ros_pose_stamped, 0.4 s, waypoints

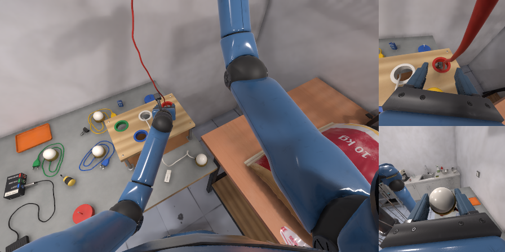R 603 22 1591, -38 91 -18, 92 39 0, 61. L 696 23 1054, 85 -5 -53, -6 -100 1, 66. Base. Head -8 55. Camera 101 -9 1733, 57 -8 -82, -14 -99 0
right_pose: {position: {x: 0.6027, y: 0.0218, z: 1.5906}, orientation: {x: -0.423, y: -0.639, z: -0.355, w: 0.535}}
right_gripper: {position: 0.0613}
left_pose: {position: {x: 0.6963, y: 0.0229, z: 1.0544}, orientation: {x: 0.874, y: -0.023, z: 0.485, w: 0.017}}
left_gripper: {position: 0.0656}
base: {forward: 0.0000, left: 0.0000, turn_left: 0.000}
head: {pan: -0.139, tilt: 0.959}

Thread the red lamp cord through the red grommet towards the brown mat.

right_pose: {position: {x: 0.6038, y: 0.0211, z: 1.5907}, orientation: {x: -0.423, y: -0.638, z: -0.356, w: 0.536}}
right_gripper: {position: 0.0514}
left_pose: {position: {x: 0.6979, y: 0.0222, z: 1.1309}, orientation: {x: 0.875, y: -0.024, z: 0.484, w: 0.017}}
base: {forward: 0.0000, left: 0.0001, turn_left: 0.000}
head: {pan: -0.139, tilt: 0.958}
